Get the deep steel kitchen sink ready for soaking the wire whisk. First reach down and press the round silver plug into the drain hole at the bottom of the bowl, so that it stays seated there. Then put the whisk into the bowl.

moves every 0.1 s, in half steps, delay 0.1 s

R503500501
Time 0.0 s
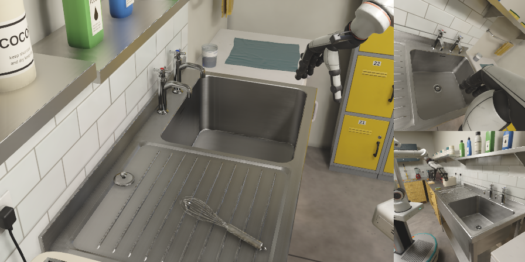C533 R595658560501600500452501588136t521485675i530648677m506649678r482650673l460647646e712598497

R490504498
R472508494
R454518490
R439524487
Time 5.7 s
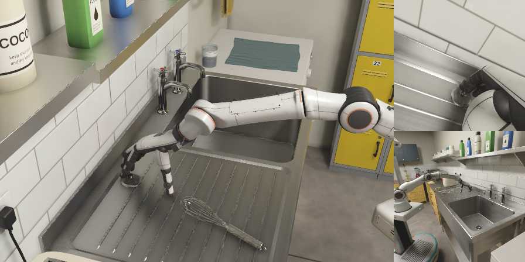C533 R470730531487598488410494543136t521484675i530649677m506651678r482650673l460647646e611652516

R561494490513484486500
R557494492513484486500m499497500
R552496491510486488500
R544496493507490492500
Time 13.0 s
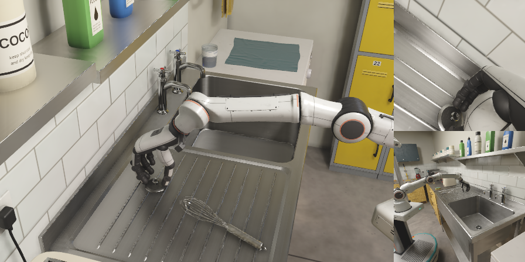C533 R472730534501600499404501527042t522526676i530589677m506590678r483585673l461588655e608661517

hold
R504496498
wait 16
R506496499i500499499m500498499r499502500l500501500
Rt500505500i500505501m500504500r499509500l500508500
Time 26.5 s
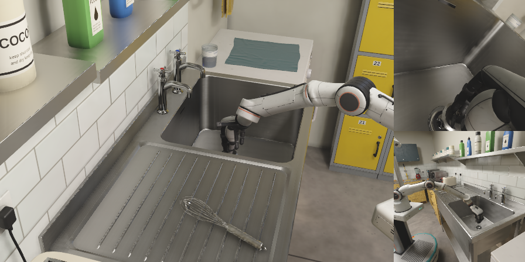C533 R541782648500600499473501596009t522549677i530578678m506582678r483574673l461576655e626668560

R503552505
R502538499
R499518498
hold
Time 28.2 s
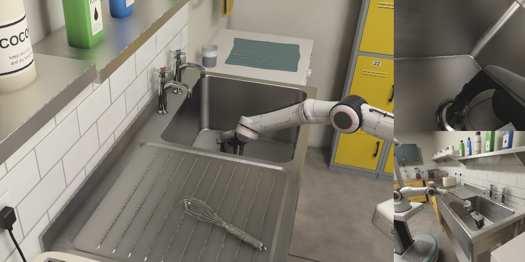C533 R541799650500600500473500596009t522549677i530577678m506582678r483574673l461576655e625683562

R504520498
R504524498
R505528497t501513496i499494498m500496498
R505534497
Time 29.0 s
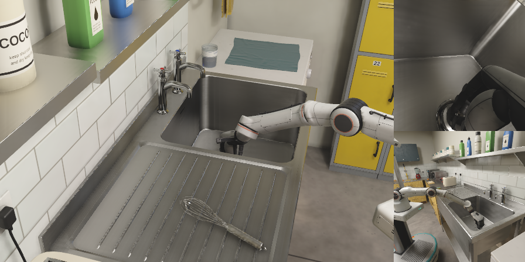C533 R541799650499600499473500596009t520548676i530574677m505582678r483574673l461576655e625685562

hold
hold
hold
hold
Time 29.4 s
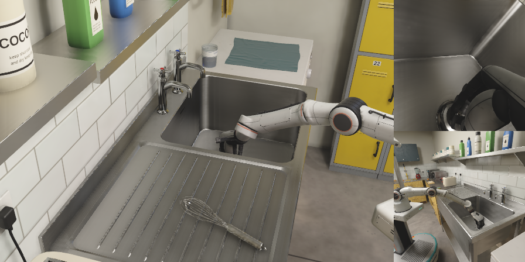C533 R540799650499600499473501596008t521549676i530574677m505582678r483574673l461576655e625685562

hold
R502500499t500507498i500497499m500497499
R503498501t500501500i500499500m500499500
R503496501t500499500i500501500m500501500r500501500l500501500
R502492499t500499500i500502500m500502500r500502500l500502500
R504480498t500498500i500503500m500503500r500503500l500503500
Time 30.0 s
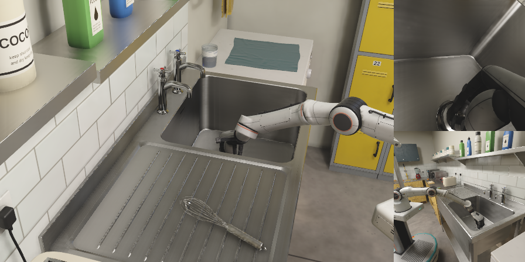C533 R540799650499600499473501596010t521548676i530575678m505583678r483574673l461577655e625684562

R504464498t500498500i500503500m500503500r500503500l500503500
R503444496t500493500i500512500m500507500r500510500l500508500
R503434494500502500500t500489500i500518500m500511500r500514499l499516500
R503418489500504500500i500517500m500510500r500511499l500518500
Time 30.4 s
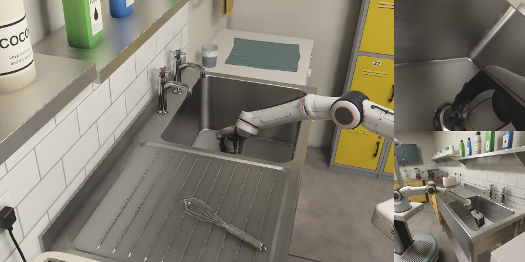C533 R540792650499600500473500596018t521544676i530580678m505587678r483579673l461581655e625677562

R503406485499508498500r500513500l500514500
R502396483499512498500t501499500
R502392478499514498500
R503388476497516499500
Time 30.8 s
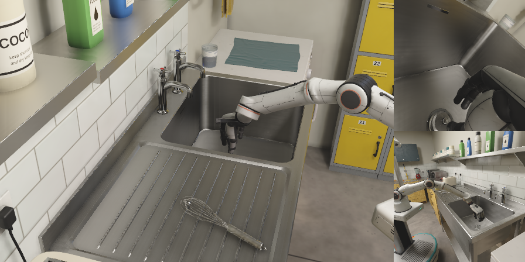C533 R540773647499600500478500598041t521535676i530597678m505597678r483596673l461600655e626661558

R502388474497518499500
R503390471499520498500
R504392464499522498500
R500398450499522498500
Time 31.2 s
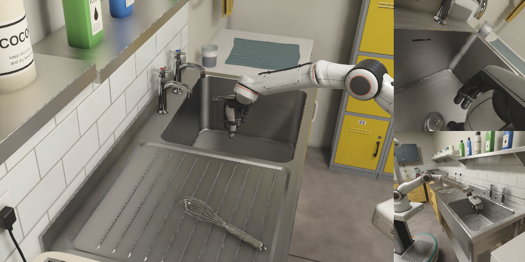C533 R540749642498600500492500600041t521536676i530597678m505597678r483598673l461601655e628647552

R500406436498522496500
R499420421498522496500
R500432411499522498500
R502446402497524499500
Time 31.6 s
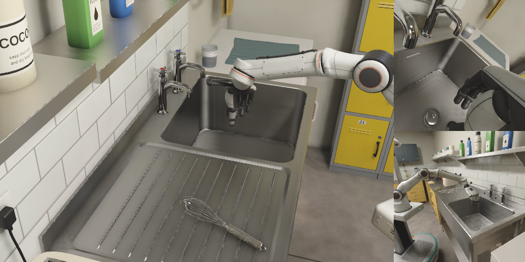C533 R540729629499600501509499600041t521536676i530597678m505597678r483598673l461601655e629637543

R501456395496524497500
R499470392498524496500
R499478387498524496500
R500486385496522497500
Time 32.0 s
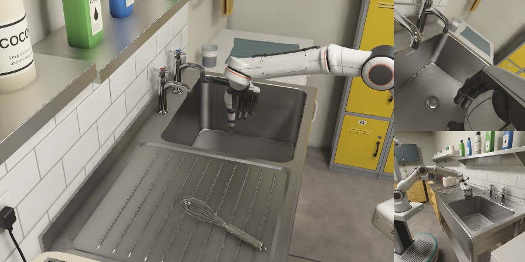C533 R539719607499600501527499596041t521536676i530597678m505597678r483598673l461601655e629630533

R500492385497522499500
R500496385497522499500
R499500387496520497500
R500500385496520497500
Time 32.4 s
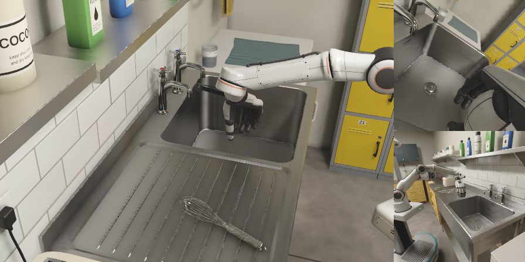C533 R538717583499600501542499591041t521536676i530597678m505597678r483598673l461601655e627627523

R500502385497518499500
R499502383497516499500
R500500385497514499500
R498500386497512499500
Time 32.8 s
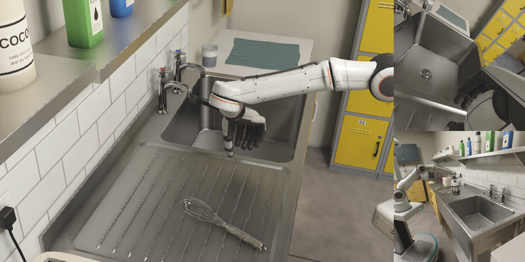C533 R538717558499600501554499584041t521536676i530597678m505597678r483598673l461601655e625628514

R500500385496510497500
R499502383
R500502385
R500502385
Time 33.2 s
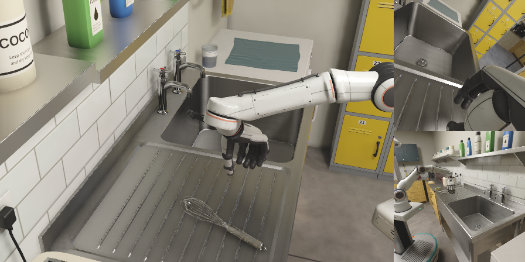C533 R537717534500600501560499580041t522536676i530597678m505597678r483598673l461601655e622630504

R499500387
R499502387
R500504389
R500504389
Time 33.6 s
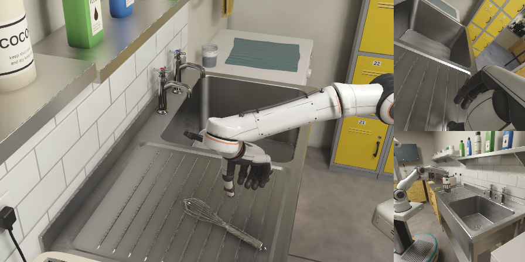C533 R536717509500600501560499580041t521536676i530597678m505597678r483598673l461601655e621633494

R500506389498500501500
R499518401
R500530423
R501542454
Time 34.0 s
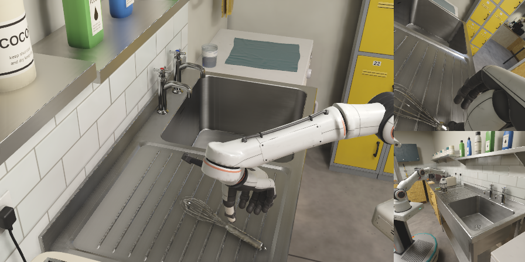C533 R535719486500600501560499580041t521536676i530597678m505597678r483598673l461601655e618641484

R502550478
R502542495
R502528499
R501512502
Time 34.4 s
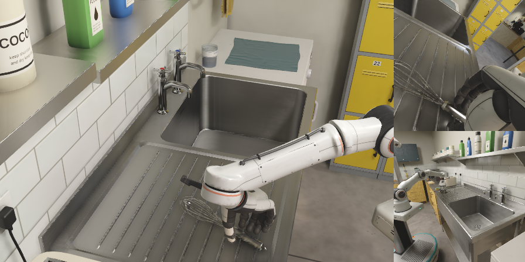C533 R535729479500600501560499580041t521536676i530597678m505597678r483598673l461601655e616646480

hold
Rm501500500
hold
R503500501t500503500i500499500m501497500r500497500l500497500
R503498501t500504500i500497500m500495500r500495500l500495500
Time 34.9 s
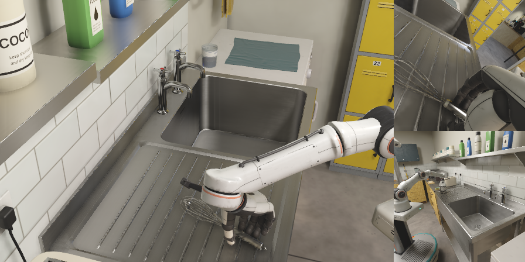C533 R535731479500600500560500580040t521536676i530597678m506597678r483598673l461601655e616646480

R503496501t500504500l500495500
Rt500504500i500497500m500495500r500495500l500494500
Rt500503500i500497500m500495500r500495500l500494500
Rt500503500i500497500m500495500r500495500l500494500
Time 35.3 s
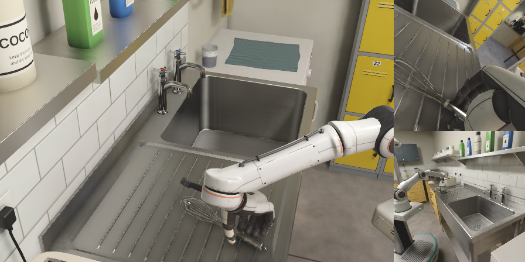C533 R535730479500600500560500580031t522541676i530594678m506591678r483592673l461594655e616646480

Rt500504500i500497500m500495500r500495500l500494500
Ri500497500m500495500r500495500l500494500
Rt500504500i500497500m500495500r500495500l500494500
Rt499504500i500497500m500495499r500495500l500494500
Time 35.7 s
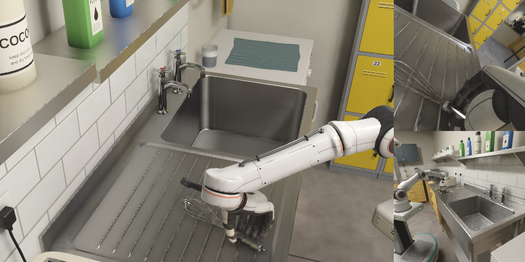C533 R535730479500600500560500580022t522545676i530590678m506585678r483585673l461586655e616646480

Rt499499500i500497500m500500499r500495500l500494500
R503498501i500497501r500495500l501494500
Ri500496501r499500500
Ri500495500
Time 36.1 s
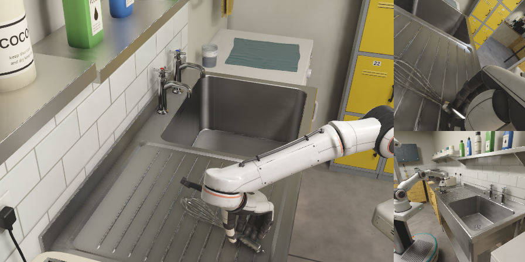C533 R535730479500600500560500580021t521543677i530586678m506584677r483580673l461578656e616646480

Rt500501500i500493500m500501501
Ri500493500r500501500
Rt501508499i500497499m500499500r501498499l500505500
Rt502516496i499495497m500497499
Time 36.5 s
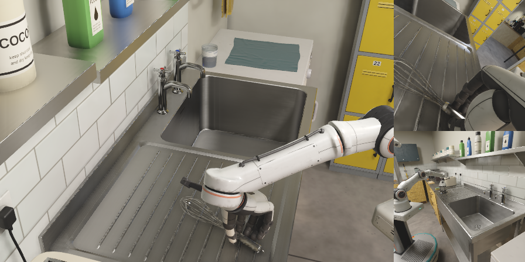C533 R535730479500600500560500580020t521542677i530581679m506585678r482582673l461577655e616646480

R502500504t502522494i499492496m500495498r501497499
Rt502519494i499489496
Rt501518494i500486495m500495498l500498500
hold
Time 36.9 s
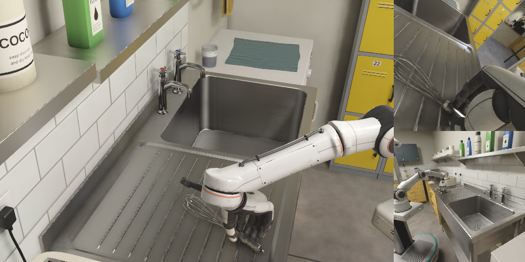C533 R535730479500600500560500580015t522547676i530583679m506583677r483581672l461582655e616646480

hold
R504482512
R506464524
R511454546
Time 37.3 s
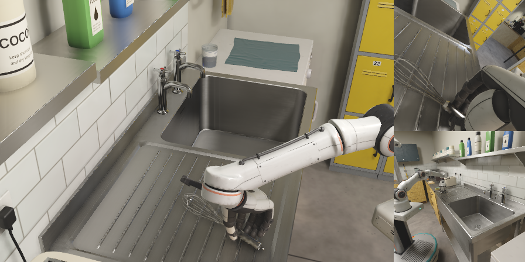C533 R535728481500600500560500580015t522547676i531583678m506583677r483581672l461580655e617645481

R517460566
R520466589
R524472600
R525480607
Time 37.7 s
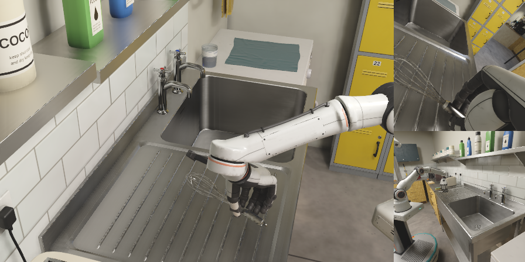C533 R538720497499600500560500580015t522547676i531583678m506583677r483581672l461580655e621634488

R523484608
R523490608
R524492609
R525494611
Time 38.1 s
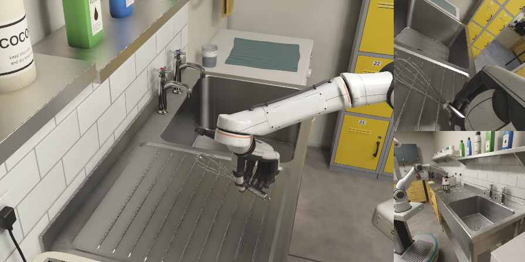C533 R543718520500600499560501580015t522547676i531583678m506583677r483581672l461580655e627625498

R524496609
R525498607
R526498608
R523496608
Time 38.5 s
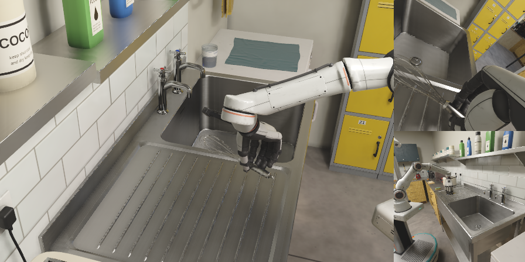C533 R549717544500600499560501580015t522547676i531583678m506583677r483581672l461580655e631620507

R524496609
R524498609
R524498609
R523496608
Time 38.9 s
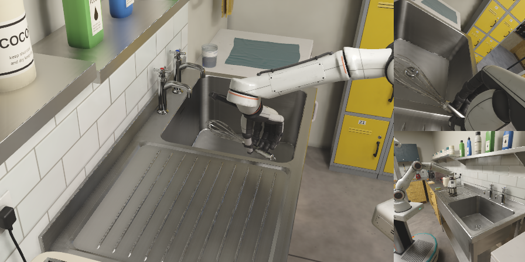C533 R554717568500600499560501580015t522547676i531583678m506583677r483581672l461580655e634619516

R524496609
R525498607
R525500607
R525502607
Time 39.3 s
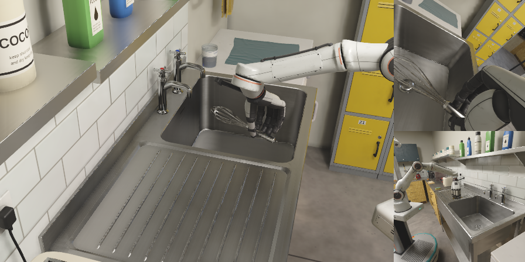C533 R559717591500600499560501580015t522547676i531583678m506583677r483581672l461580655e635620526

R524504609
R524512605
R523518603
R522530601
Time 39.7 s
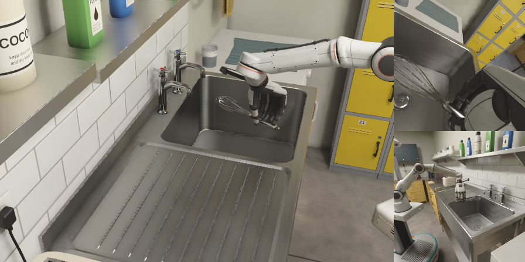C533 R564720615500600499560501580015t522547676i531583678m506583677r483581672l461580655e635624536

R520540598
R519552592
R518564585
R515578571
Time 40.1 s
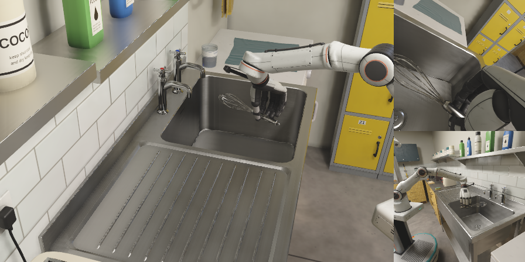C533 R569730636500600498560501580015t522547676i531583678m506583677r483581672l461580655e633634547

R513590559
R510598544
R506602533
R506606524
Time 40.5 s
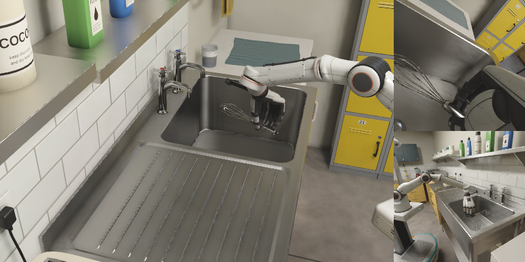C533 R571750648500600499560501580015t522547676i531583678m506583677r483581672l461580655e631648556

R504608520503500501500
R502606517
R504608516
R505604513
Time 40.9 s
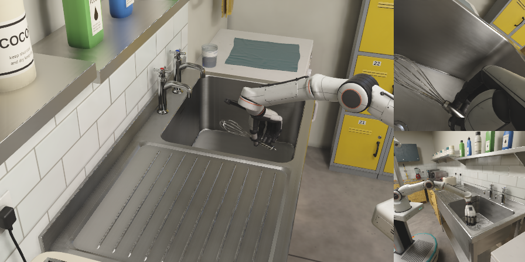C533 R572774653501600499560500580015t522547676i531583678m506583677r483581672l461580655e628664561

R502596512t500518495r500498499
R501582506
R501568502
R500548500
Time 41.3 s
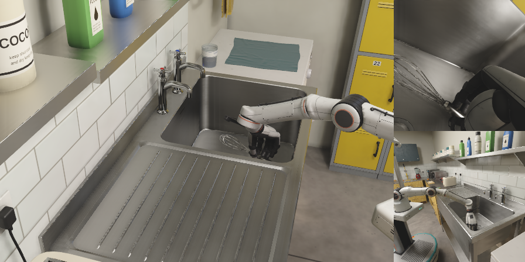C533 R573795656500600499560500580015t522546676i531583678m506583677r483581672l461580655e627687564

R499534498
R499516498
hold
hold
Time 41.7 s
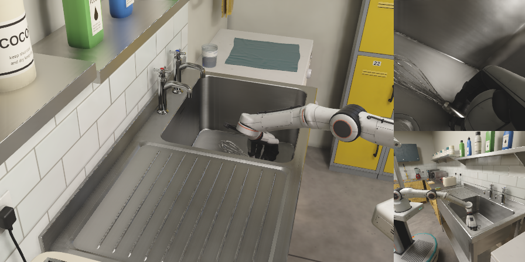C533 R573800656500600500560500580015t522546676i531582678m506583677r483581672l461580655e627692564

hold
hold
hold
R501498497
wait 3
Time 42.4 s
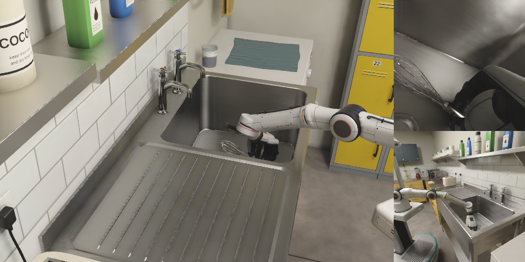C533 R572800656500600500560500580015t521546676i531582678m506583677r483581672l461580655e627692564

Rt500509498i499493498m500498500r500499500
R504496498t500499500i500499500m500499500r500499500
R504494498i500501500m500501500r500501500l500501500
R502490499t500499500i500502500m500502500r500502500l500502500
R500478500t500499500i500503500m500503500r500503500l500503500
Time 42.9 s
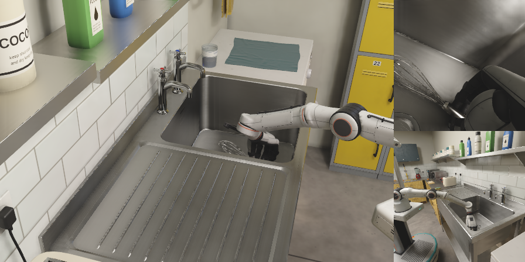C533 R573800655500600500560500580019t522544677i530584679m506583678r483581672l461580655e627691564

R502466499t500498500i500503500m500503500r500504500l500504500
R504448498t500493500i500510500m500509500r500512500l499512500
R504430498t500488500i500514500m500514500r500517500l498519500
R503410496t500485499i500517499m500517500r500517500l500516500
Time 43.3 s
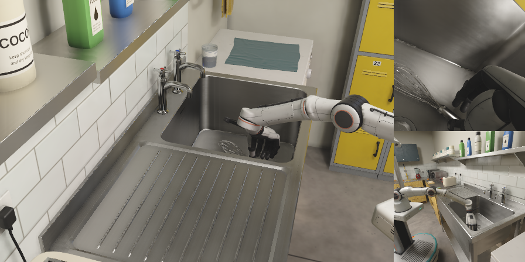C533 R572791656500600500560500580030t521539677i530591679m506590678r482590672l461589656e627683564

R503398494t500490500m500513501r500513500l501514500
R501390493i499506500m500507500l501510499
R500386491
R501386488
